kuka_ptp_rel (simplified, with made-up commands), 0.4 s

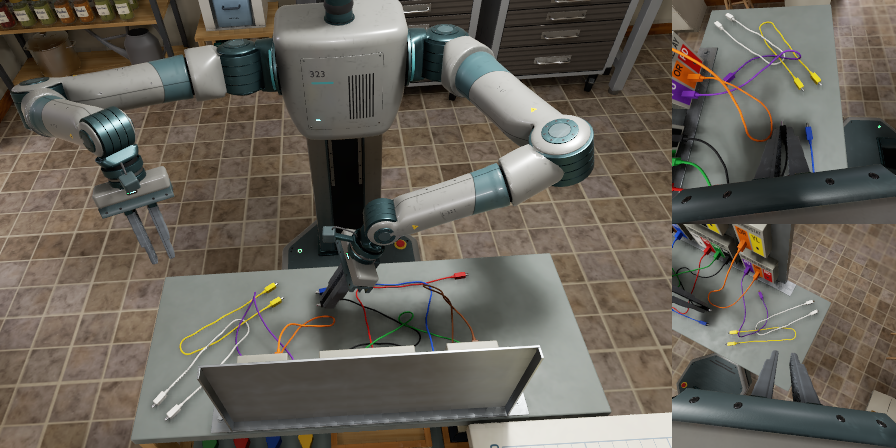R joints 103 73 -82 123 95 -89 30, 526 -383 226, 29 11 -95, 34 -94 0, 22. L joints 98 22 -111 112 85 -44 12, 545 -65 46, 8 -45 -89, -98 -17 0, 11. Torso joints 687. Base. Camera 1130 -25 1002, -64 -1 -77, 4 100 -5

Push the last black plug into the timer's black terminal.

R: PTP_REL {A1 -0.12, A2 0.02, A3 -0.07, A4 -0.11, A5 -0.08, A6 0.13, A7 -0.14}
L: PTP_REL {A1 5.40, A2 1.56, A3 1.38, A4 2.08, A5 -2.71, A6 -3.73, A7 18.10}
L: GRIP(0.0)
